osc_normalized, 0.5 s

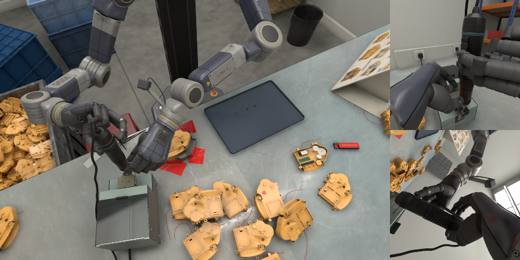R 579 -315 259, 96 28 4, -28 96 9, 38, tips 15 21 124, 23 75 125, 7 75 125, -10 43 56, -22 42 51. L 599 -296 172, 5 -74 -67, -91 25 -34, 13, tips 15 -27 125, 15 -66 125, 6 -43 74, -10 -41 67, -21 -39 60. Base. Camera 883 -178 738, -50 11 -86, 28 96 -4

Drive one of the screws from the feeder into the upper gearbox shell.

[0.000, 0.000, 0.023, 0.000, 0.000, 0.000, 0.52, 0.000, 0.000, 0.000, 0.000, 0.000, 0.000, 0.000, 0.000, 0.000, 0.000, 0.000, 0.000, 0.000, 0.000, 0.000, 0.001, -0.001, 0.025, 0.000, 0.000, 0.000, 0.74, 0.000, 0.000, 0.000, 0.000, 0.000, 0.000, 0.000, 0.000, 0.000, 0.000, 0.000, 0.000, 0.000, 0.000, 0.000, 0.000, 0.000, 0.000]
